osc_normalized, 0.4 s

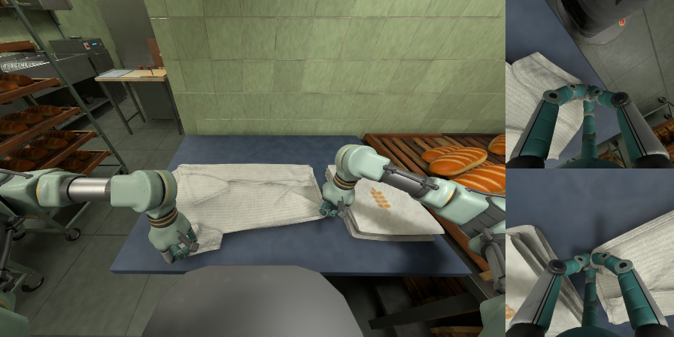R 448 -266 45, 0 0 -100, 74 67 0, 4, tips 0 -8 148, 9 6 148, -9 7 147. L 299 203 65, -14 0 -99, -99 8 14, 5, tips 0 5 147, 11 -8 146, -11 -8 147. Base. Head 0 42. Camera 109 0 561, 74 0 -67, 0 -100 0

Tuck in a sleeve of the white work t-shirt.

[0.032, -0.003, 0.054, 0.001, 0.029, 0.000, 0.82, 0.000, 0.000, 0.000, 0.000, 0.000, 0.000, 0.000, 0.000, 0.000, 0.095, 0.006, 0.136, 0.000, 0.000, 0.000, 0.89, 0.000, 0.000, 0.000, 0.000, 0.000, 0.000, 0.000, 0.000, 0.000, 0.000, 0.000, 0.000, 0.000, 0.000]
